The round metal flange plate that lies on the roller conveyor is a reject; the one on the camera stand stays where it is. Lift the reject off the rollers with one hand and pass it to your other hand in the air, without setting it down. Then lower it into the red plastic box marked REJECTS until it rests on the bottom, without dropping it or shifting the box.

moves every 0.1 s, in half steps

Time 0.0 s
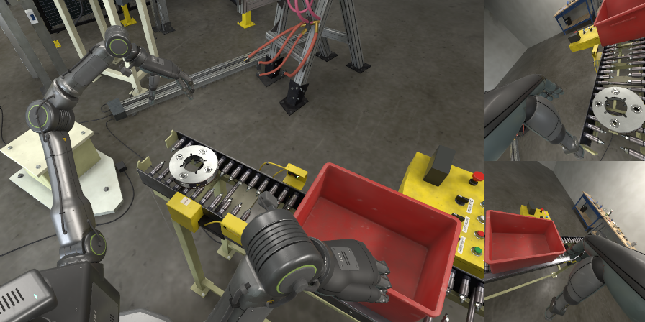C550 R540642299500600500598500521114t518487647i525624648m505625649r485625645l467623622e473654262 L439679470500600500402500479114t518513647i525376648m505376649r485375645l467377622e349670436

R497500495 L498498497t503499500i500501500m500501500r500501500l500501500
Lt499493501i501498499m500515501r500511502l499510505
Lt499491501i501505501r499515503l496513506
Lt498490500i500509502m500515500r500515502l496513505
Li500510502m500515499r500510500l497513504
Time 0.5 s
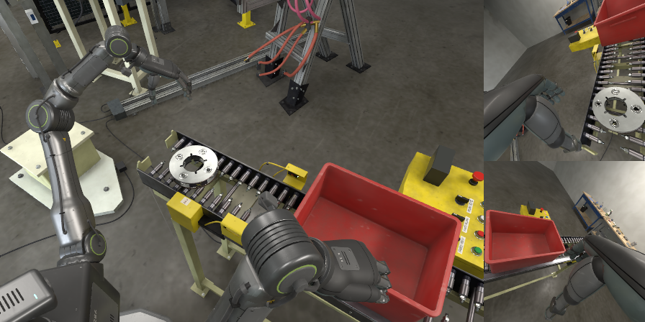C550 R540642299500600500598500521114t518487647i525624648m505625649r485625645l467623622e473654262 L439679470500600500402500479096t518501648i526383650m505393650r485391647l463392629e349670436

R496500498 Lt500497500i500508501m500514499r500507499l498514503
Li500506500r500505499l498514503
Li500506500m500504500r500505499l499514502
Li500506500r500505499l501513501
R497500495 Li500507500r500504499l503512500
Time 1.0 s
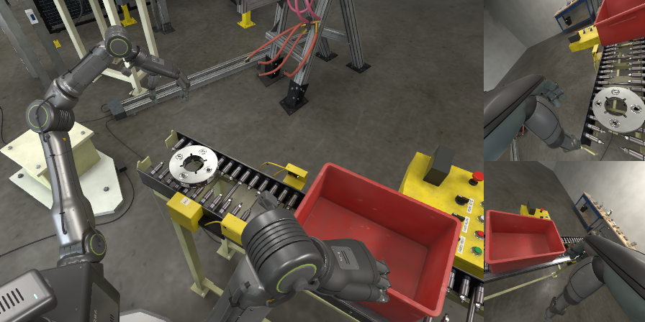C550 R540642299500600500598500521114t518487647i525624648m505625649r485625645l467623622e472654262 L439679470500600500402500479083t518500648i526394650m505405649r485400645l461415633e349670436

Li499506500l504512499
Li499505499l505512499
Li500504499l505511498
Li500503499l505511497
Ll505511497
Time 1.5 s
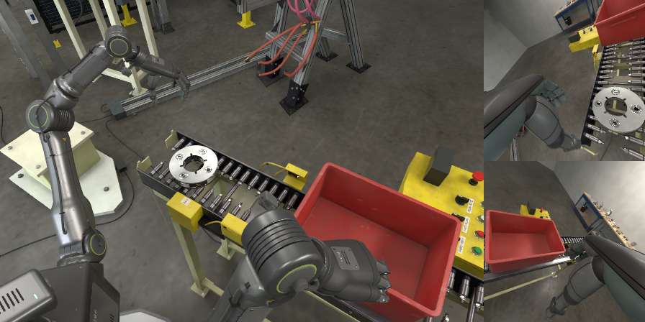C550 R540642299500600500598500521114t518487647i525624648m505625649r485625645l467623622e473654262 L439679470500600500402500479079t518500648i525402649m505405649r485402645l469434630e349670436

Ll504511496
Ll504511495
L494496494l504510495
Ll504510494
Ll504509494
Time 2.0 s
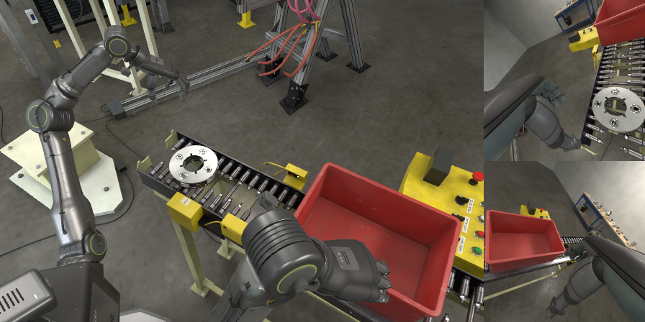C550 R540642299500600500598500521114t518487647i525624648m505625649r485625645l467623622e473654262 L438679470500600500402500479079t518500648i525402649m505405649r485402645l476451621e349670436

Ll504509493
Ll503507494
Ll502505495
Ll501503496
Ll501502496
L495504496500504500500l501502497
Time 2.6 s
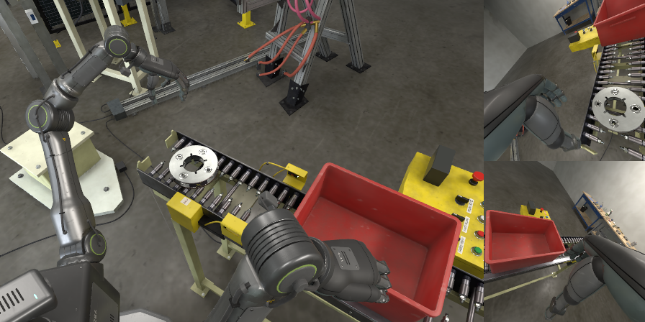C550 R540642299500600500598500521114t518487647i525624648m505625649r485625645l467623622e473654262 L438679470500600500402500479079t518500648i525402649m505405649r485402645l480461612e349670436

L494514494498510501500l501502496
L494526494497516502500
L491538494495522503500l500501497
L492546491493528504500l500501497
L492552488493534504500l500501497
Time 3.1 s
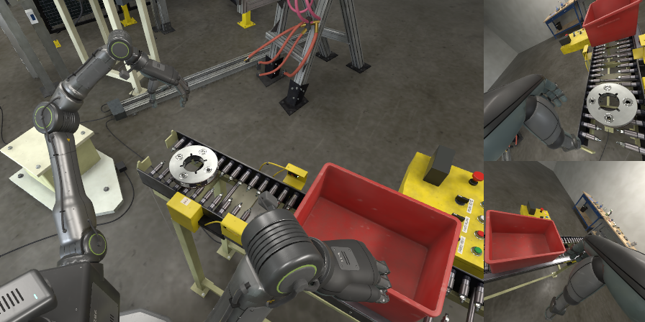C550 R540642299500600500598500521114t518487647i525624648m505625649r485625645l467623622e473654262 L437685469498600497400498491079t518500648i525402649m505405649r485402645l481463606e349678442

L495556484493540504500l500501497
L499558479493544504500l500501497
L502558477492546503500l500500497
L504558476494548502500l500500497
L506556472496548500500l500500497e540572541
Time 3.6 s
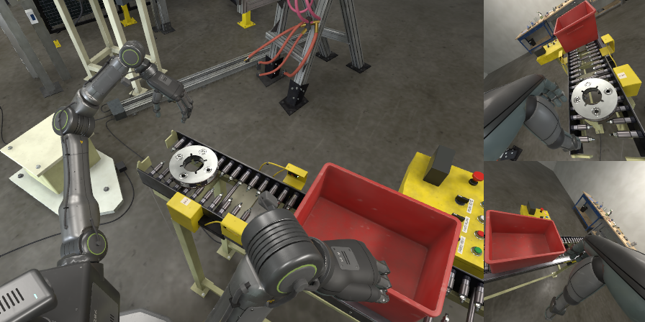C550 R540642299500600500598500521114t518487647i525624648m505625649r485625645l467623622e473654262 L438698465494600494403496525079t518500648i525402649m505405649r485402645l481464601e354692452

L508552471497548499500l500501496e545570537
L509546470497544499500l500501496e548566534
L509538473498540497500l500500496e546558527
Re499500503 L510530475498534497500l500500496e543554522
L508524478499528498500l500500496
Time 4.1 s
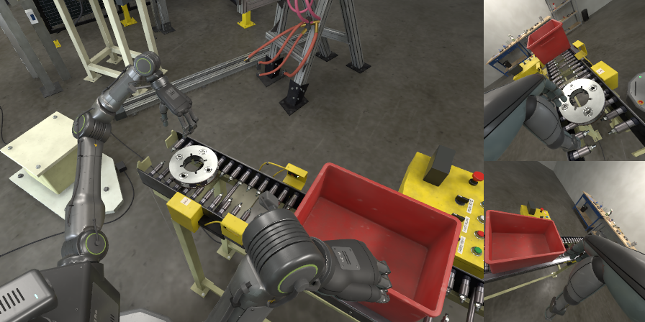C550 R540642299500600500598500521114t518487647i525624648m505625649r485625645l467623622e472654262 L440708460494600494417498555079t518500648i525402649m505405649r485402645l480465595e363705458

L505516482499520498500l500500496
L502510489499512498500l500500496
L498502494500506500500l500500496
Ll500499496
Ll500499497
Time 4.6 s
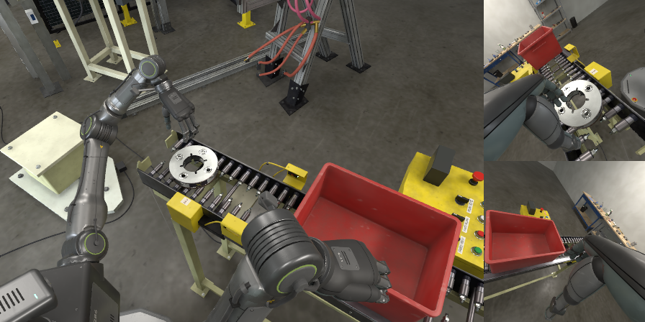C550 R540642299500600500598500521114t518487647i525624648m505625649r485625645l467623622e473654262 L442710458494600495423499563079t518500648i525402649m505405649r485402645l480465588e367709460

Ll500499497
Ll500499497
Ll499499497
L498502494500504500500l499499497
L500510493499508498500l499499497
L502520489499514498500l500499496
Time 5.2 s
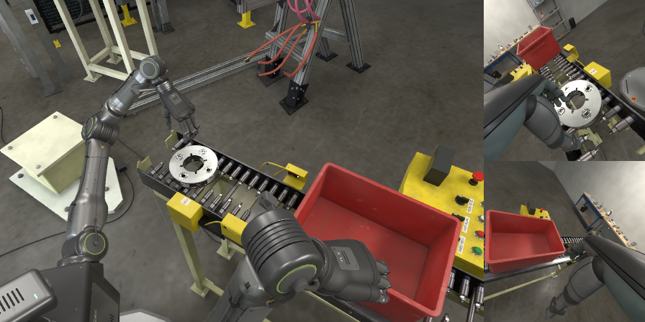C550 R540642299500600500598500521114t518487647i525624648m505625649r485625645l467623622e473654262 L442711458494600494424499565079t518500648i525402649m505405649r485402645l479463582e367710460

L503530486499520498500l500499496
L505540482499526498500l499499497
L508548478497532499500l499499497
L508550478497532499500l499498497
L506544480496530498500l499498497
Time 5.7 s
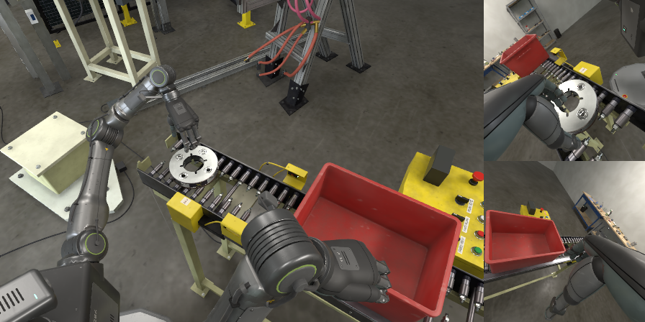C550 R540642299500600500598500521114t518487647i525624648m505625649r485625645l467623622e473654262 L444721455493600494439501579079t518500648i525402649m505405649r485402645l478461576e370715462

L503536482496524498500l500499498
L499526484496518498500
L500518488497512499500
L499510491499508498500
hold
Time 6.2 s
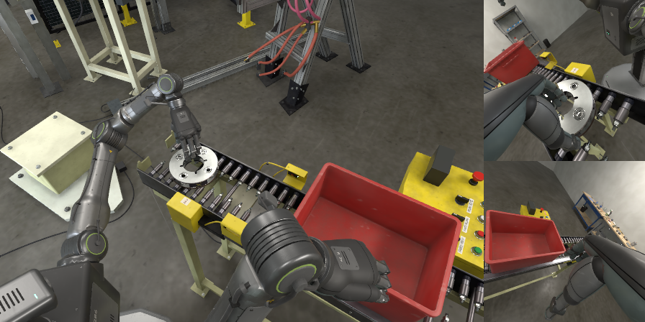C550 R540642299500600500598500521114t518487647i525624648m505625649r485625645l467623622e473654262 L445727452494600493450503587079t518500648i525402649m505405649r485402645l478460574e372719463

hold
hold
L496502498
L496510498
L498520497501500502500
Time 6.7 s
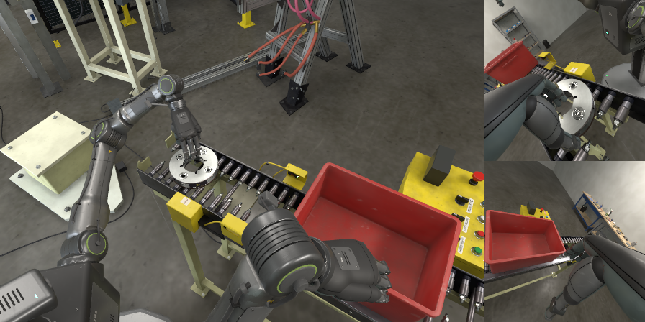C550 R540642299500600500598500521114t518487647i525624648m505625649r485625645l467623622e473654262 L444728452494600493451503587079t518500648i525402649m505405649r485402645l478460574e371719462

L497528495504500502500
L497532495
L498534497503500501500
L496530498503500501500
L496524498
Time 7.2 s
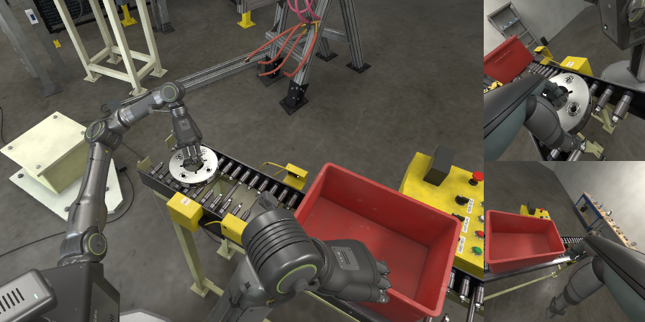C550 R540642299500600500598500521114t518487647i525624648m505625649r485625645l467623622e473654262 L444736452492600495451501587079t518500648i525402649m505405649r485402645l478460574e367718462

L498516497
L498510497
hold
hold
hold
Lt500488500i500508500m500508500r500508500
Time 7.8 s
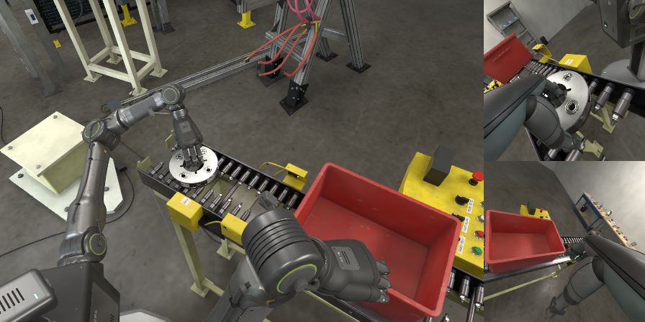C550 R540642299500600500598500521114t518487647i525624648m505625649r485625645l467623622e473654262 L444738452493600495451500587078t518499648i525402649m505406649r485402645l478460574e365717462

Lt500470500i501506502m499507502r499509501
Lt497477501i502514498m500514496r498514498
Lt498486501i502514498m501514496r499514497
Lt502494499i501514497m501513495r500514497
Lt504480499i502514497m501513495r501513496
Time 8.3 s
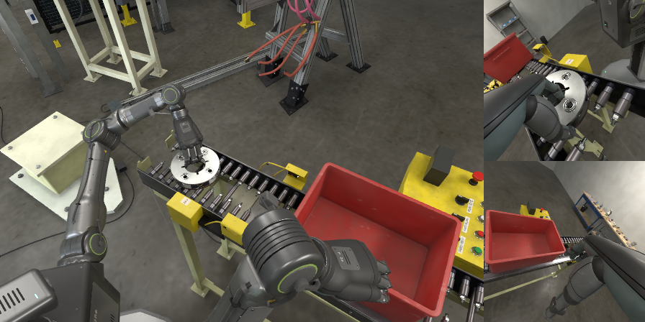C550 R540642299500600500598500521114t518487647i525624648m505625649r485625645l467623622e473654262 L445738452492600496451500587041t516481649i527418648m505426645r484422643l478460574e365717462

Lt501479499i501514496m500512494r501513495
Lt498478499i501514496m500512493r501513495
Lt496478498i500514496m500512493r501513495
Lt495477498i500514496m500511493r502512495
Lt494475497i499512496m501511492r502511495
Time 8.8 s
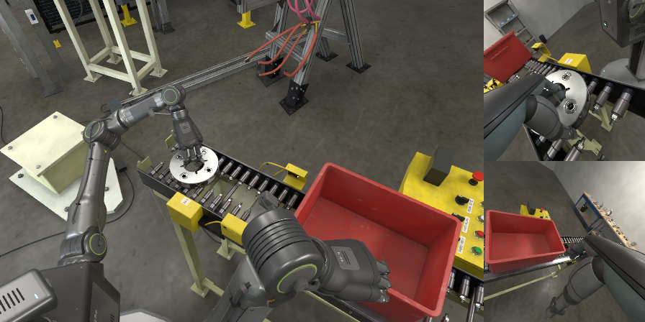C550 R540642299500600500598500521114t518487647i525624648m505625649r485625645l467623622e473654262 L444738452491600497451498587037t516484651i529423647m505437639r484428640l478460574e366718462

Lt493473496
hold
hold
Lt501474497
Li499511496
L501488497t500474497
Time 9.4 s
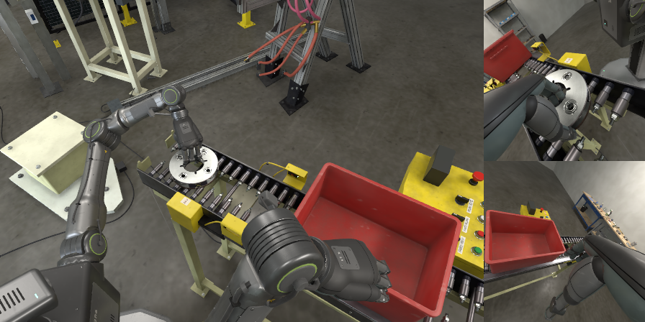C550 R540642299500600500598500521114t518487647i525624648m505625649r485625645l467623622e473654262 L444738452491600497451498587035t515484651i529425645m508438638r485429639l478460574e366718462

Lt498474497i499511496
Lt496474497i499511496
Lt495473497
hold
hold
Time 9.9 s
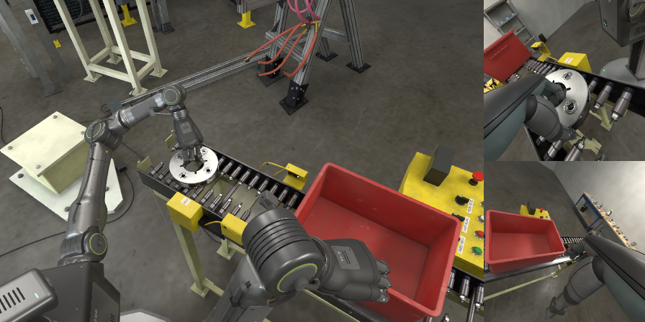C550 R540642299500600500598500521114t518487647i525624648m505625649r485625645l467623622e473654262 L444738452491600497451498587035t515484651i529425645m508438638r485429639l478460574e366718462

hold
hold
R494494494e500496504 L498482497e508504502
R494484494e500486504 L498472497e508494502
R496472493e500474504 L497460495e507482503
R496462493e498462504 L496444493e506468501
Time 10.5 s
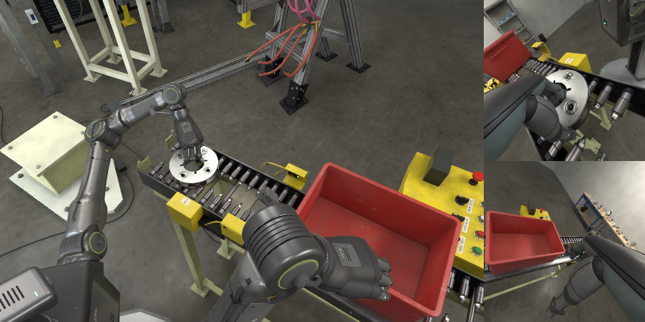C550 R540640300500600499598500521114t518487647i525624648m505625649r485625645l467623622e473652262 L445737452490599498451497587036t513485650i529425645m508438639r485429640l478460574e367716462

R495452492e489446505 L497432492e508462502
R495442492e459416507 L498408494e522464505
R493436493e447406506 L500404496492500491500e525464505
R491438494e461416506 L498410497e519458504
R493444493e489440505 L497424495e510456501
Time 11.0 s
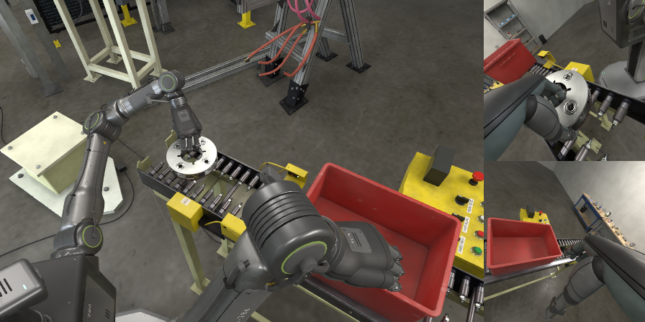C550 R540627299499600500598501521114t518487647i525624648m505625649r485625645l467623622e466635262 L445722452490600498451497587035t513485650i529425645m508438639r485428640l478460574e369706462

R496448493e502452506 L498432494e508456502
R498450494e505454504 L500432496493500493500e508456502
R496448493e503452505 L500430496e508454502
R493446493e503452505 L497428495492500491500e506452501
R491444494e500450504 L496428493e507452500
